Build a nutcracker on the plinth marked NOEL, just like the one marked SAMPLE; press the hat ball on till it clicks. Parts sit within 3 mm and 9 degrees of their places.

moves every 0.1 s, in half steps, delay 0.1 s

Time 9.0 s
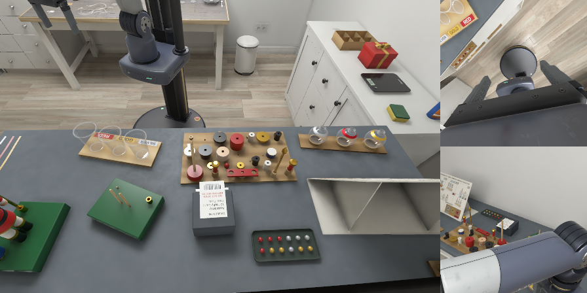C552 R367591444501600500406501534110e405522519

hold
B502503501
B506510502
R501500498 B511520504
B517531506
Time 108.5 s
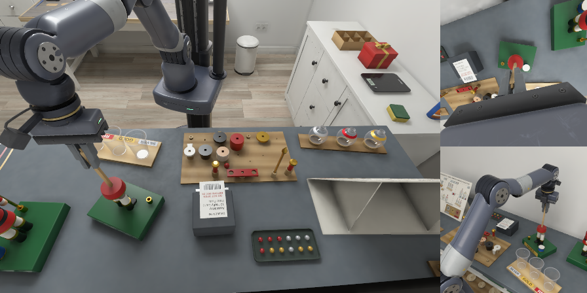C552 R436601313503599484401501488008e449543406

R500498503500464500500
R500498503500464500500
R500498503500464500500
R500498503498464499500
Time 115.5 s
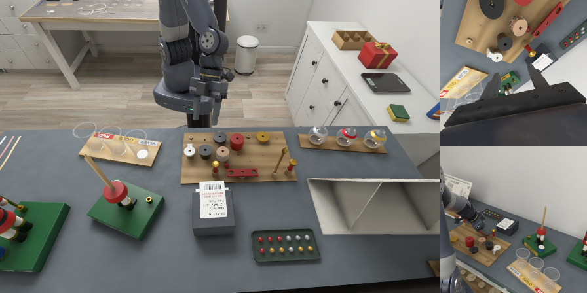C552 R494627373489583446587482454061e464523456

R545550549492474525500
R538556542495478522500
R527562530497484516500
R514560517498492509500
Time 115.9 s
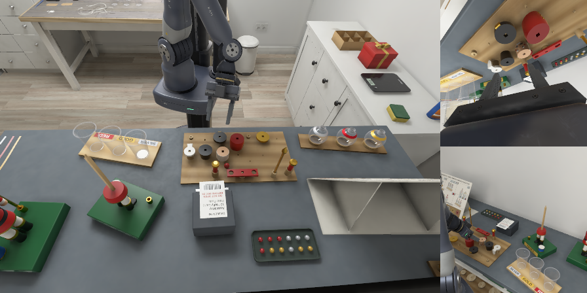C552 R504639383485578439596497472061e475525451

R505550507
R499538502
R497526500
R497516500
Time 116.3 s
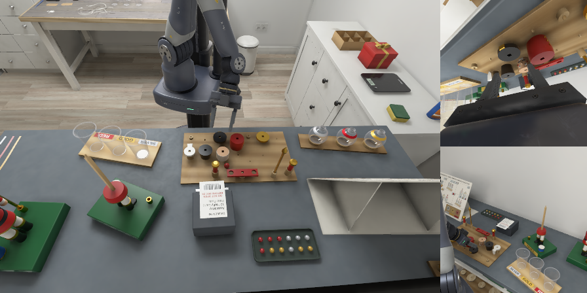C552 R507650385484576437597500475061e486529443

R497508500
hold
R499500502
hold
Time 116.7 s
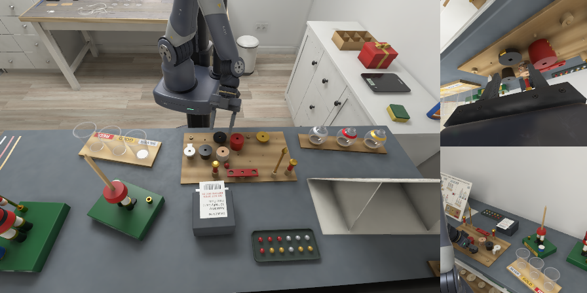C552 R506652385484576437597500475061e488530442

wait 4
R497500497
hold
hold
hold
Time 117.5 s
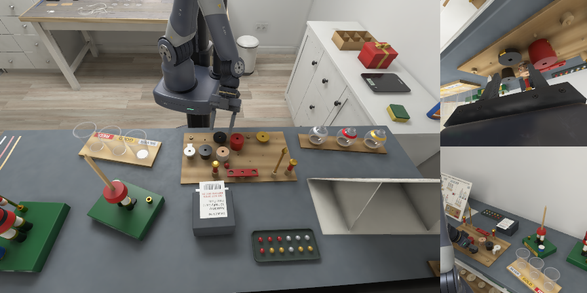C552 R506653385484576437597500475061e489530441

R496508502500502500500
R496518502500504500500
R497530500500504500500
R497536500
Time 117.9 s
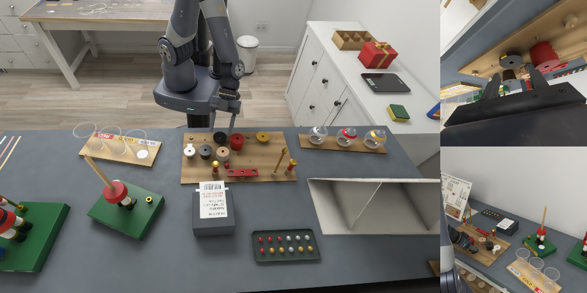C552 R506656385482576438596500473061e492532439

R497530500
R497518500
R499508502
R499502502
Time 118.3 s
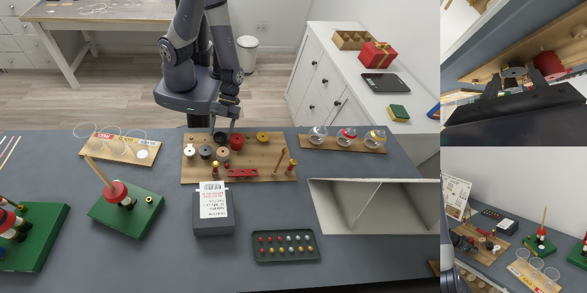C552 R506661385482576438596500473061e497535436

hold
hold
R497498500500500500460
R499500502500500500460
R500500500501500498460
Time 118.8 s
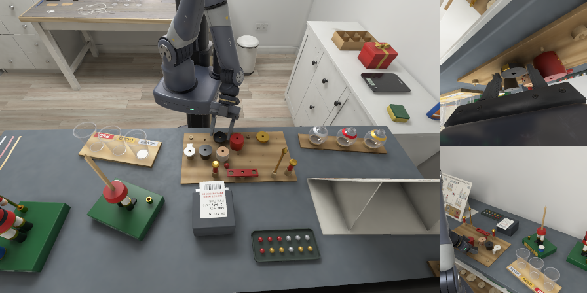C552 R506661385482576438596500473054e497535436

R500500500501500498490
R497492500500500500490
R497480500500500500490
R493460496
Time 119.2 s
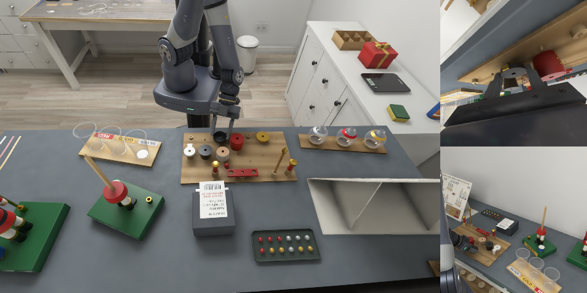C552 R506659385482577438596500473052e495534437

R483438486500502500500
R469426471500506500500
R454426456500508500500
R444428445500508500500
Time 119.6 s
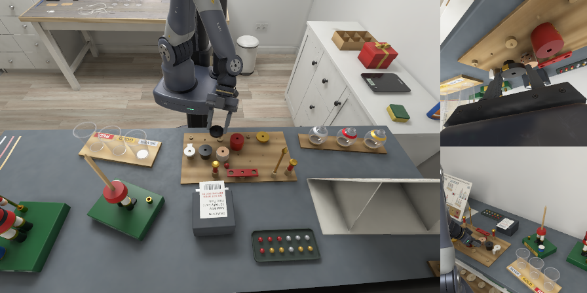C552 R500645379481577439595500470052e479527444

R441428440500508500500
R441432443499508502500
R440432441499510502500
R438432440499510502500
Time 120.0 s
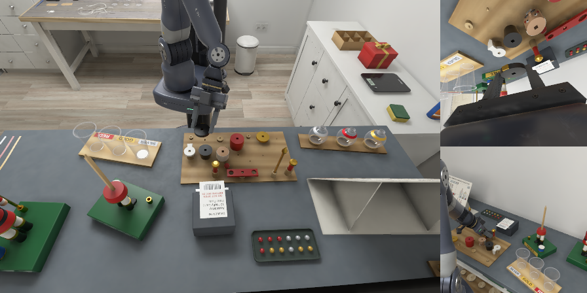C552 R489632367478577441594500465052e470524449

R437432439500508500500
R437434439500508500500
R438436440499510502500
R437434439499510502500
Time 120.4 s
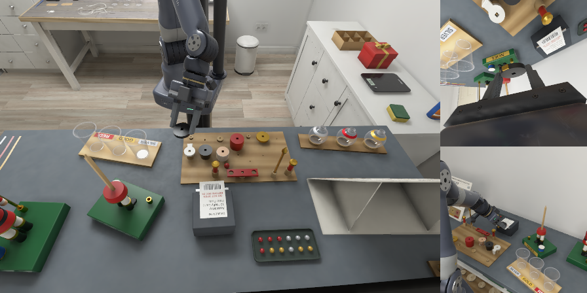C552 R475617354474578443591500458052e464523452

R437434439499510502500
R438436440499510502500
R437436439499508502500
R437438439499508502500
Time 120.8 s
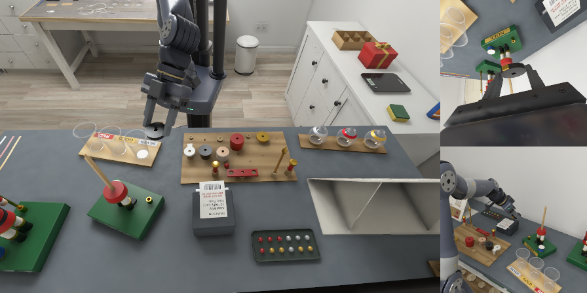C552 R462603340470578445588500452052e462524449

R437436439499510502500
R436436436499510502500
R435438437499510502500
R441446443499508502500
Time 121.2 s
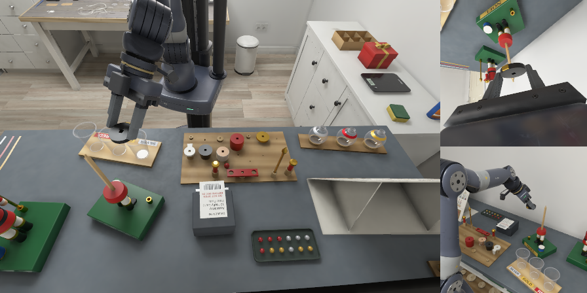C552 R448590326466578447584500446052e461525441

R448454451497508500500
R457468461497506500500
R472490474499504502500
R483506486
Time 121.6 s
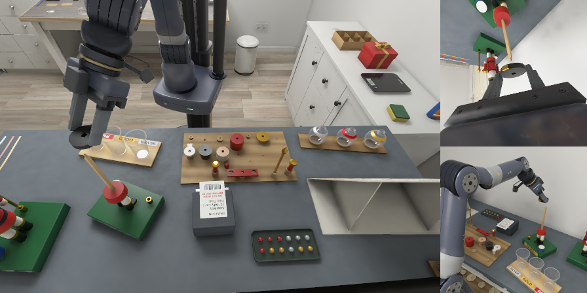C552 R438582316463577448582500442052e459528432

R491512495
R497512500
R500508503
hold
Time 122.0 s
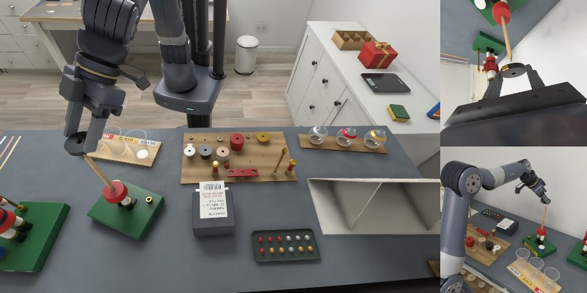C552 R437584315462577448581501442052e459529429

R500500503
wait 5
R500498503
hold
hold
hold
R494508498498502499500
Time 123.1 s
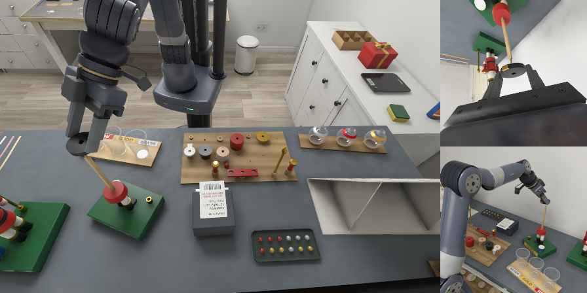C552 R437585315462577448581501442052e459529429

R488516493498504499500
R490522494
R494522498
R497522500
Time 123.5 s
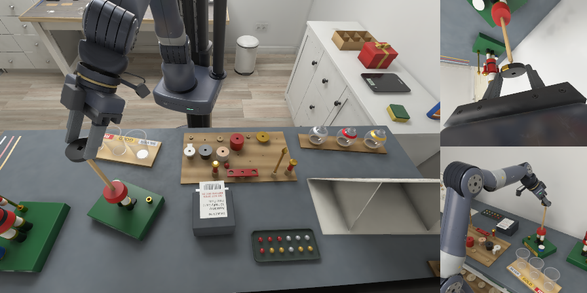C552 R435589313462577448580500440052e458530427

R499520502
R499522504
R500524503
R499538502
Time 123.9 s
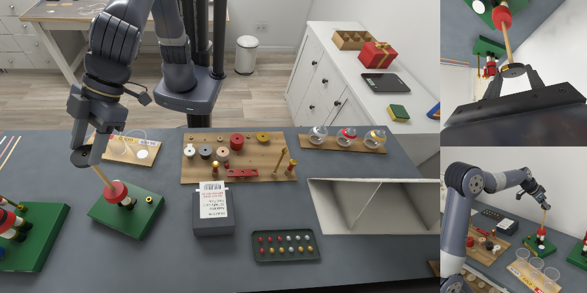C552 R435594313462577448580500440052e458530427

R499552502
R499562502
R500566503
R499566502
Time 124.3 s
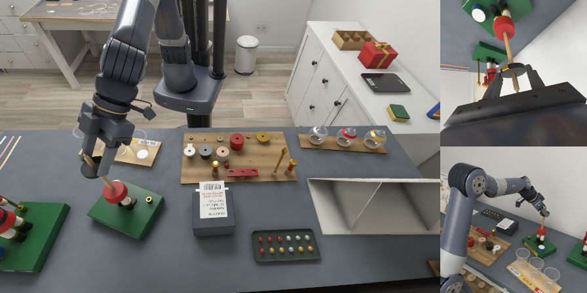C552 R435606313462577449580500440052e458532424

R499566502
R499566502
R500566503
R499556504
